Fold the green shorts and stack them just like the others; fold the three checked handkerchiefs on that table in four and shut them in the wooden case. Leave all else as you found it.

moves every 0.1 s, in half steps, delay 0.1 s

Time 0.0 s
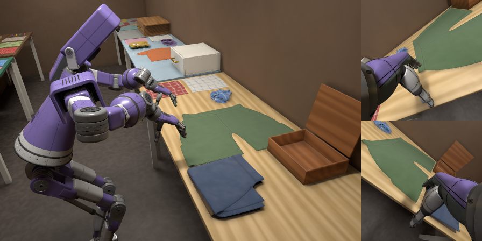C529 R475662509500600500593500538096t515488623i521606624m504606625r487607622e426598430 L466672605500600500407500463096t515512623i521394624m504394625r487393622e392649647

hold
B503499500
B510498499
B520496498
B531495496
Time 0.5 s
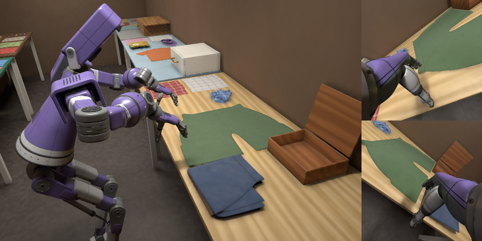C529 R479661509500600500593500537096t515488623i521606624m504606625r487607622e430598431 L470672606500600500407500463096t515512623i521394624m504394625r487393622e396649648

B540493495
B548491495
B554490495
B559489494
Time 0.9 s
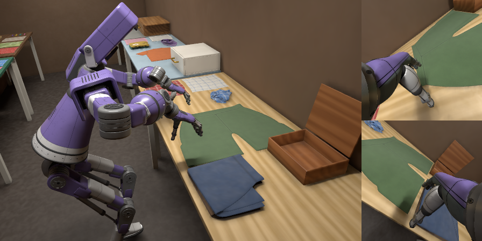C529 R499662512500600500593500536096t515488623i521606624m504606625r487607622e448598434 L491672608500600500407500464096t515512623i521394624m504394625r487393622e418649651

B563488493
B565488492
B565487492
B563488493
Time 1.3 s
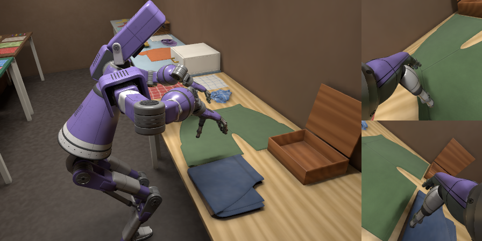C529 R527662514500600500594500534096t515488623i521606624m504606625r487607622e474598437 L521673611500600500406500466096t515512623i521394624m504394625r487393622e449649655

B562488494
B557489494
B551491494
B543492495
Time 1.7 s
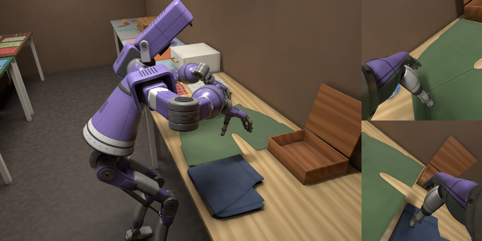C529 R552662516499600500595501532096t515488623i521606624m504606625r487607622e497598440 L549673612500600500405500468096t515512623i521394624m504394625r487393622e477649658

B536493496
B525495497
B516497498
hold
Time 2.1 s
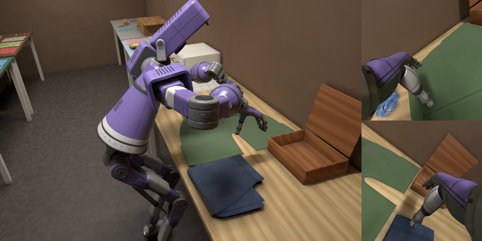C529 R564662516499600500595500531096t515488623i521606624m504606625r487607622e509598441 L562673613500600500405500469096t515512623i521394624m504394625r487393622e490649660

hold
hold
hold
hold
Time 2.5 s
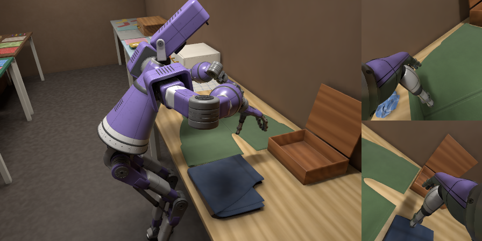C529 R563661516500600500595500531096t515488623i521606624m504606625r487607622e509598441 L561672613500600500405500469096t515512623i521394624m504394625r487393622e490649660

R510500513t500502501i500498501m500497500r500497500e516582498 L503500508t500498501i500502501m500503500r500503500
R519500522t500508501i500492501m500492500r500492500e527674507 L502500514t500492501i500508501m500508500r500508500
R528502527500502500500t500511501i500489501m500488500r500488500e537704538 L505502520t500489501i500511501m500512500r500512500
R538504548t500512500i500487500m500488500r500488500e562674577 L508502527t500488500i500513500m500512500r500512500
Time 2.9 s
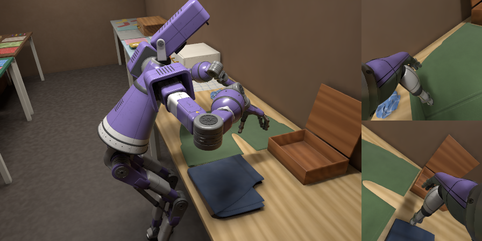C529 R567662520500600501595500531088t515495624i521597626m504599625r487599622e514627444 L562673616500600500405500469088t515505624i521403626m504401625r488401622e489648661

R547504567t500512500i500489500m500488500r500488500 L511502537t500488500i500511500m500512500r500512500
R554504574t500513500i500489500m500488500r500488500 L512504543t500487500i500512500m500512500r500512500
R558508573t500503500i500499500m500497500r500494500 L512506543t500497500i500501500m500501500r500506500
R559510569t500511500i500495500m500498500r500495500 L511506541t500489500i500505500m500502500r500506500
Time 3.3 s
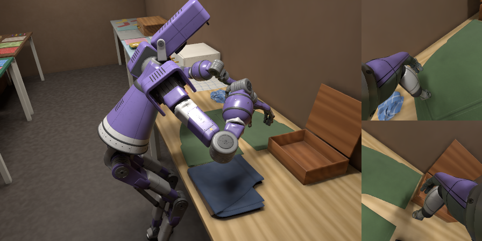C529 R579663535499600500595501531062t515509624i521585626m504585625r488585622e530646464 L564673624500600500405500469061t515491624i521415626m504414625r488415622e485647664

R563512569t500502500i500498500m500497500 L512508543500502500500t500498500m500503500r500502500
R565516564t500504500i500496500m500495500r500497500 L512510543t500496500r500503500
R568518560i500497500m500495500r500498500 L511512541i500503500m500505500r500502500
R575520551502502498500t501512499i500493500m500498500 L513514541t500491499i500505499m500502499
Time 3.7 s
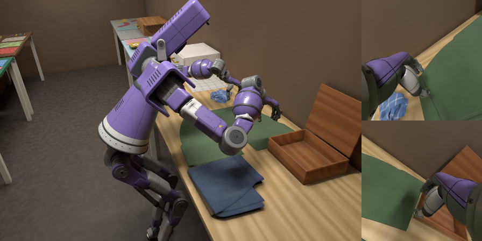C529 R593666549499600499595501531054t515513624i521582626m504582625r488582622e540650481 L567676633500600500405500470054t515487624i521419626m504417625r488418622e482646667

R580526542t500501500i500498500m500499500 L513516539t501479497i500511499m500505499
R579532534 L513520537t500497500i500502500m500502500
R578538528 L512524535t499508501i500496501m500500501
R576548527 L512530533
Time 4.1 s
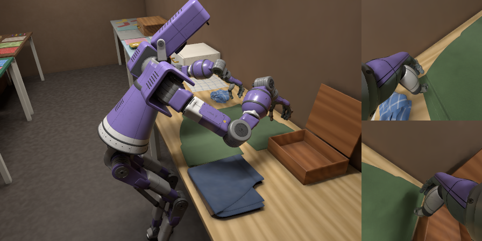C529 R610673558499600500595501530051t515515624i521580626m504581625r488581622e545650494 L570680642500600500405500470043t515480624i521423625m504420625r488419622e480646668

R573556523 L512534529
R571562517t500499500 L511536527
R562564510 L511536521
R549554504 L508532515
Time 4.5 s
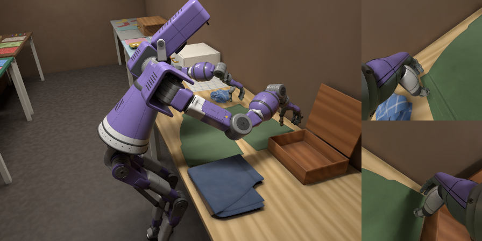C529 R625685563499600500595501530052t515514624i521580626m504581625r488581622e548650505 L572688648500600500405500470052t514487625i521420626m504420626r488419622e479648667

R532540500 L505524509e498500500
R516520498
R506508497
L500500500
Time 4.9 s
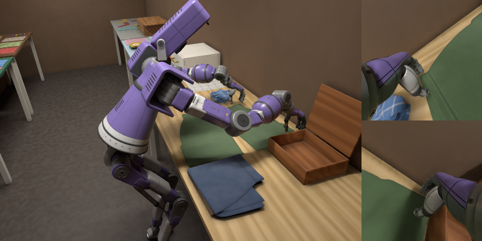C529 R630691563500600500595500530052t515513624i521580626m504581625r488581622e548649509 L573691649500600500405500470052t514487625i521420626m504420626r488419622e479648667

hold
hold
hold
R500506500 L500506498
R500512500 L500512498
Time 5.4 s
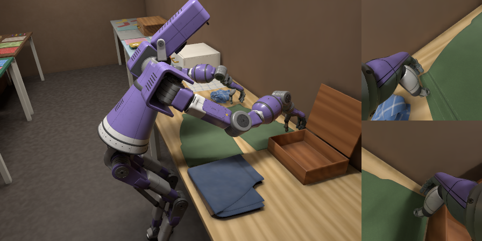C529 R630691563500600500595500530052t515513624i521580626m504581625r488581622e548650508 L573691649500600500405500470052t514487625i521420626m504420626r488419622e479648667

R498518500 L498518500
R498522500 L498522500
R498526498 L498526498
R498526498 L500524500
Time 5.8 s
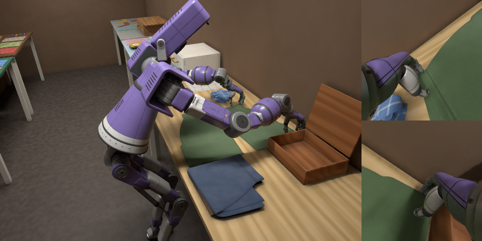C529 R629696563500600500595500530052t515513624i521580626m504581625r488581622e547651509 L573696648500600500405500470052t514487625i521420626m504420626r488419622e478650666

R500520500 L498520500
R500514500 L498514500
L500508500
L500508500t501500500
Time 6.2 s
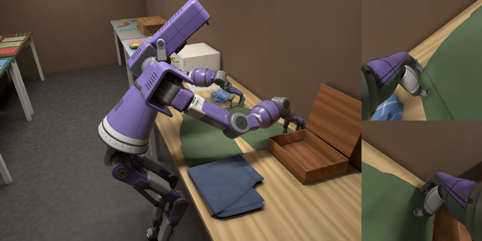C529 R629698562501600500595499530052t515513624i521580626m504581625r488581622e546652509 L573698649501600500405501470052t514487625i521420626m504420625r488419622e477651666

hold
L498508500
Rm500499500 Li500500499
Rt500503500i500497500m500497500r500497500 Lt501497500i500503500m500503500r500503500
R498506500t500505500i500495500m500495500r500495500 L496508499t501495500i500505500m500505500r500505500
R496506499i500495500m500495500r500495500 Lr500505500
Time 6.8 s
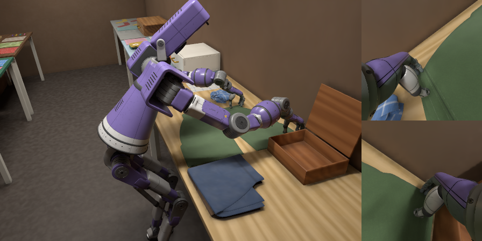C529 R629698563501600500595499530049t515514624i521578626m504578625r488579622e546652509 L573698648501600500405501470049t514486624i521421626m504422625r488422622e477651666

R494506499i500495500m500495500r500495500 L494508499t501495500i500505500m500505500r500505500
R494506499t500504500i500494500m500495500r500495500 L494508499t500495500i500505500m500505500r500505500
R494506499t500504500i500494500m500495500r500495500 L494506499i500506500r500505500
R496506497t501504500i500494500m500495500r500495500e501498490 L492506499t501495500i500506500m500505500r500505500
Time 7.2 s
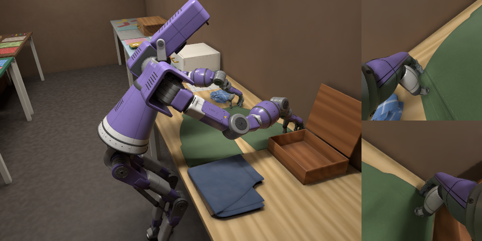C529 R628698562501600500595499530039t514518624i521571626m504572625r488572622e546653508 L572698648500600500405500470040t514482625i521426626m504427625r488428622e477651666

R496504497t501504500i500494500m500495500r500495500 L492506499t501495500i500506500m500505500r500505500
R494504497t501504500i500494500m500495500r500495500 L494506499t500495500i500506500m500505500r500505500
R494506497t500504500i500494500m500495500r500495500 L494506499t500495500i500507500m500505500r500505500
R496506497t500504500i500493499m500495500r500495500 L492506499t500495500i500507500m500505501r500505500
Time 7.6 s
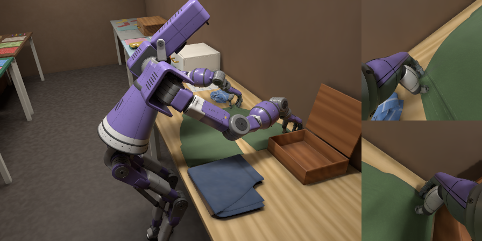C529 R627698562501600501595499530028t515523624i521565626m504566625r488566622e546653506 L570698648501600500405500470030t514477625i521432626m504433625r488434622e476651667

R494504497t500504500i500493499m500495500r500495500 L492506499t501494499i500507499m500504500r500505500
R494504497t500504500i500494500m500495500r500495500 L494506499t500494500i500508499m500505500r500505500
R496504497t500504500i500496500m500495500r500495500 L494506499t500495500i500507500m500505500r500505500
R496504497t500504500i500495500m500495500r500495500 L494506499t500495500i500506500m500505500r500505500
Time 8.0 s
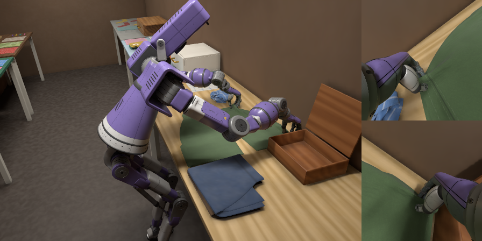C529 R626698562501600500595499530017t515527624i521558626m504560625r488560622e545653505 L569698647500600500405500470018t514472625i521439626m504439625r488440622e475651667

R494504497t500505500i500494500m500495500r500494500 L492506499t501494500i500507500m500505500r500505500
Rt499505500m500495500r500494500 Lt501494500i500508499m500505500r500505500
R498504496t499505500i500494499m500495500r500494500 L494506501t500494500i500508499m500505500r500505500
Rt499505500i500493499m500495500r500494500 Lt500493500i500508499m500505500r500505500
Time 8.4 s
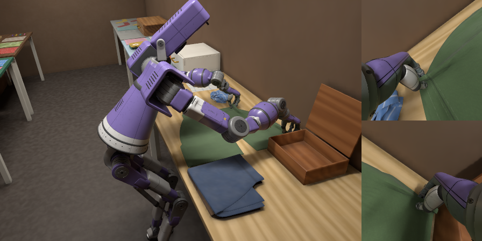C529 R625698561501600501595499530007t516531625i521553626m504554625r488553622e545654504 L568698647501600500405500470008t515467625i521445626m504445625r488446622e474651667

Rt499506500m500495500r500494500 Lt500492499i500507498m500505500r500506500
Rt499507500m500495500 Lt500496499m500506500r500505500
R500506498t499505499i499497499m500499500 Li499503499m500506499
Rt501517494i499490496m500496497 Lt501486496i499506498m500503498
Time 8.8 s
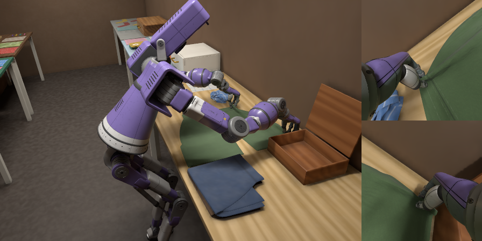C529 R625698561501600501595499530003t516533626i521551626m504550626r488547622e545654504 L568698647500600500405500470005t515468626i522448626m504448626r488452622e474651667

Rt502529488i498482492m501492495 Lt502473491i498513495m500505496
Rt503535484i497478490m501490495 Lt504463484i498519491m500508494
Lt504462482i498521490m501510494
hold
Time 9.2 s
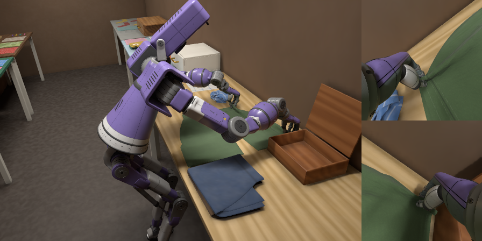C529 R625698561501600501595499530000t516535625i522550625m505548625r488547622e545654504 L568698647500600500405500470002t514465625i520448626m504447625r488452622e474651667

Rm500491495 Lm501510495
Rm500490495
hold
R500496498 L498502502
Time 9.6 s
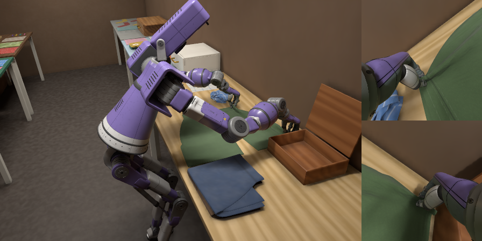C529 R625698561501600501595499530000t517535625i522549625m507548626r488547622e545654504 L568698647500600500405500470002t514464625i520448626m504447626r488453622e474651667

R496482499t503535483 L498494502502500500500
R490460497500500498500 L494484501502500498500
R481440494501500496500 L488472500501500496500
R475430491501500494500 L483466496501500496500
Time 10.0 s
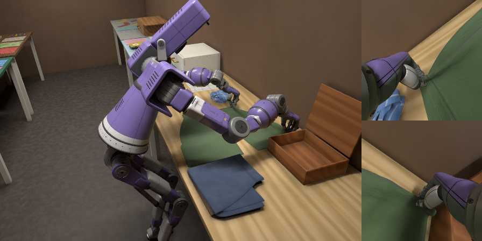C529 R622690561502600501595498530000t517535625i522549625m508549626r488547622e545653501 L567695647502600501405502470002t514464625i520448626m504447626r488453622e472650668

R471432492501500494500 L483468496501500494500
R465432490503500494500 L483470496503500492500
R458438489503500492500 L481474494503500492500
R454442488503500492500 L481476492503500492500
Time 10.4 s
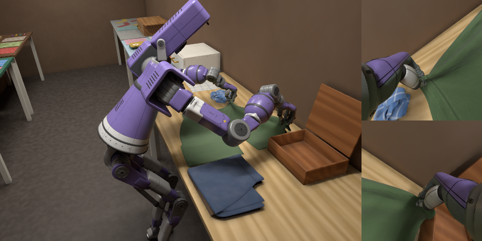C529 R615676559508600502595491530000t517535625i522549625m508549626r488547622e543652493 L563688646508600502405508470002t514464625i520448626m504447626r488453622e468648671

R452444484503500492500 L479478495503500490500
R450446484503500492500e493490461 L479480495503500492500
R446448485503500494500 L479480493503500492500e479486513
R445448483501500494500 L479480493503500492500i499521490
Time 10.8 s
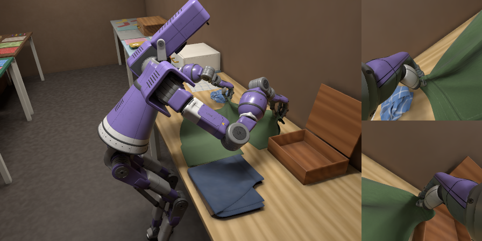C529 R604664556515599505594484529000t517535625i522549625m508549626r488547622e541651485 L559683644515599505406516471002t514464625i520448626m504447626r488453622e463646673

R447448483501500494500 L479480495501500494500
R456456487501500496500 L483482496501500496500
R464466488501500496500 L487486496501500496500
R479480493 L492494497
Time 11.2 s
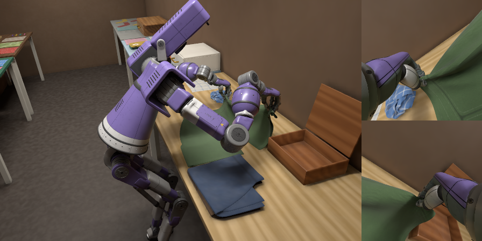C529 R594654553520598506593479529000t517536625i522549625m508549626r488547622e540649480 L555679643519598506407520471002t515464625i522448626m504447626r488453622e459644675

hold
L500500500
R500500500
hold
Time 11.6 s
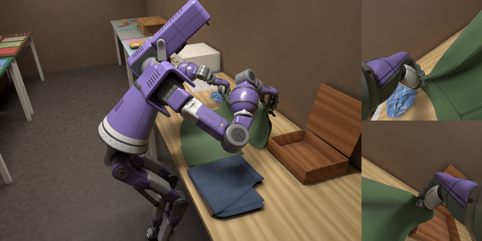C529 R593653552520598506593480529000t517536625i522550625m508549626r488547622e540649480 L555679643519598506407520471001t515464625i522448626m504447626r488453622e459644675

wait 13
B496500500
B486500500
B472501500
B458501500
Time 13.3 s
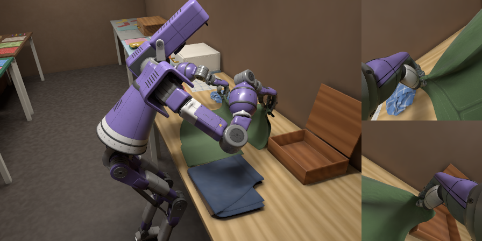C529 R588654551519598506594480529000t517536625i522550625m508549626r488547622e534649478 L550679641519598506406520471001t515464625i522448626m504447626r488453622e454644673

B448501500
B443501499
B445501499
B451500500
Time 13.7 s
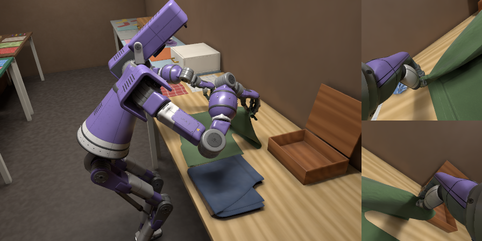C529 R564653543520598506593479529000t517536625i522550625m508549626r488547622e511649471 L526679634519598506407520471001t515464625i522448626m504447626r488453622e431644666

B462500500
L504502501500500500500 B476500500
B490500500
hold
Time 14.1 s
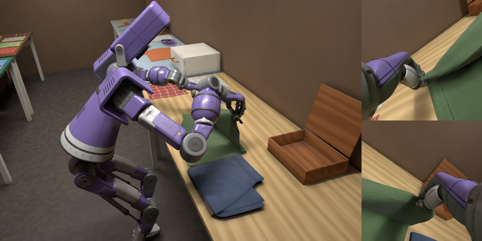C529 R552653539520598506593479529000t517536625i522550625m508549626r488547622e500649467 L514679630520598506407521471001t515464625i522448626m504447626r488453622e419644662

hold
hold
hold
hold
